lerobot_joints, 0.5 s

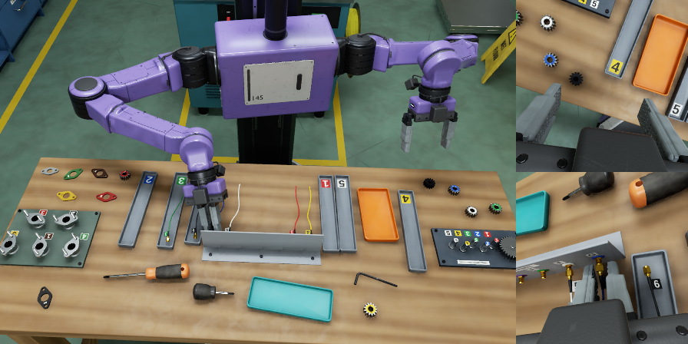R joints 103 70 79 129 -100 -75 103, 533 -219 39, 66 9 -74, -16 -95 -25, 15. L joints 103 86 109 128 -42 -122 85, 419 331 154, 37 0 -93, 0 -100 0, 94. Torso joints 564. Base. Camera 1093 -172 950, -62 7 -78, 12 99 0
{"right_j1.pos": 102.8, "right_j2.pos": 69.6, "right_j3.pos": 79.3, "right_j4.pos": 128.7, "right_j5.pos": -100.0, "right_j6.pos": -75.1, "right_j7.pos": 103.3, "right_grip.pos": 16, "left_j1.pos": 103.4, "left_j2.pos": 85.6, "left_j3.pos": 108.9, "left_j4.pos": 127.9, "left_j5.pos": -42.0, "left_j6.pos": -122.1, "left_j7.pos": 84.8, "left_grip.pos": 100, "t1.pos": 563.8, "forward.pos": 0.0, "left.pos": 0.0, "turn_left.pos": 0.0}

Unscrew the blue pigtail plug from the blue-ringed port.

{"right_j1.pos": 104.6, "right_j2.pos": 66.0, "right_j3.pos": 78.2, "right_j4.pos": 127.9, "right_j5.pos": -98.0, "right_j6.pos": -82.0, "right_j7.pos": 104.3, "right_grip.pos": 0, "left_j1.pos": 103.4, "left_j2.pos": 85.5, "left_j3.pos": 108.9, "left_j4.pos": 127.9, "left_j5.pos": -42.0, "left_j6.pos": -122.2, "left_j7.pos": 84.9, "left_grip.pos": 100, "t1.pos": 563.8, "forward.pos": -0.2, "left.pos": 0.0, "turn_left.pos": 0.0}
